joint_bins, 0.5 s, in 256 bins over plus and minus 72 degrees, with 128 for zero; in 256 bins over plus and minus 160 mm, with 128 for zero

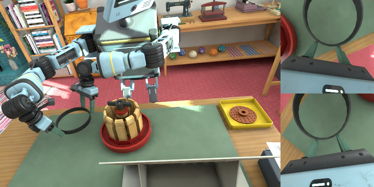R joints 119 32 -87 51 -76 104 -125, 610 -298 77, -28 19 -94, 57 82 0, 60. L joints 126 -13 -95 78 -99 75 60, 466 -200 74, 27 -18 -94, -56 -83 0, 60. Torso joints 377. Base. Camera 1116 170 644, -79 -11 -60, -6 99 -12

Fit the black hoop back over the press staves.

149 124 122 124 142 138 147 139 142 140 145 132 143 140 105 139 127 128 128 128
